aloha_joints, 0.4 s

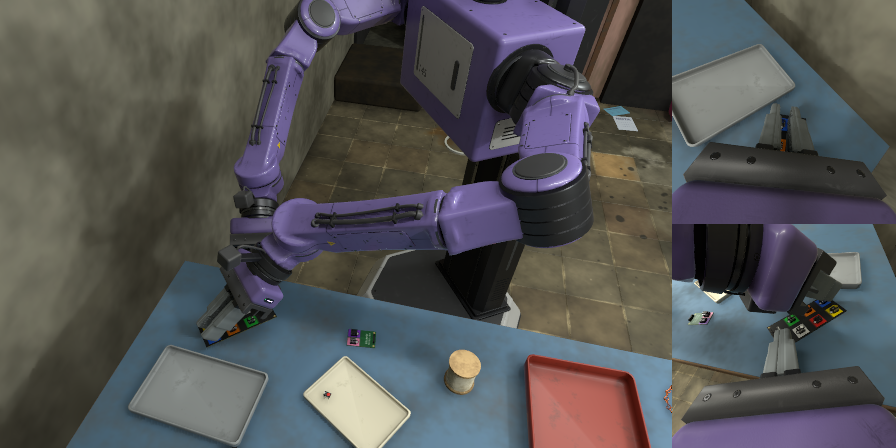R joints 96 -16 46 55 47 -17 79, 570 262 19, 24 84 -48, 96 -27 0, 0. L joints 105 55 54 100 23 53 73, 660 318 31, 76 13 -64, 17 -98 0, 14. Torso joints 655. Camera 626 795 675, -24 -68 -69, -94 33 1
[1.832, 0.961, 0.943, 1.747, 0.406, 0.920, 1.268, 0.14, 1.681, -0.271, 0.800, 0.959, 0.814, -0.298, 1.379, 0.00, 0.655]

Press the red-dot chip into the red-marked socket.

[1.929, 1.108, 0.885, 1.926, 0.261, 1.182, 1.323, 0.31, 1.679, -0.282, 0.784, 0.948, 0.814, -0.305, 1.395, 0.00, 0.654]
